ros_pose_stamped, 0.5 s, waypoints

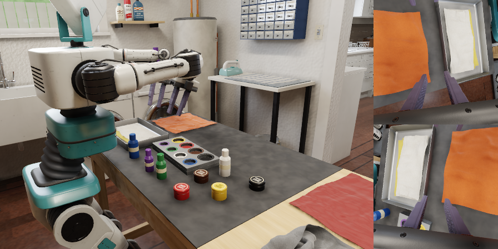R 475 38 105, -34 15 -93, 94 -4 -35, 43. L 484 232 105, -36 -11 -93, -93 4 36, 44. Base. Camera -216 -977 448, 57 76 -31, 79 -61 -3
right_pose: {position: {x: 0.4746, y: 0.0378, z: 0.1050}, orientation: {x: -0.718, y: -0.670, z: 0.075, w: 0.175}}
right_gripper: {position: 0.0432}
left_pose: {position: {x: 0.4841, y: 0.2321, z: 0.1047}, orientation: {x: 0.686, y: -0.702, z: -0.087, w: 0.171}}
left_gripper: {position: 0.0435}
base: {forward: 0.0000, left: 0.0000, turn_left: 0.000}

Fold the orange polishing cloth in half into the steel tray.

right_pose: {position: {x: 0.5748, y: 0.0468, z: 0.0766}, orientation: {x: -0.722, y: -0.686, z: -0.045, w: 0.083}}
left_pose: {position: {x: 0.5832, y: 0.2328, z: 0.0757}, orientation: {x: 0.691, y: -0.720, z: 0.017, w: 0.059}}
base: {forward: -0.0001, left: 0.0000, turn_left: 0.000}
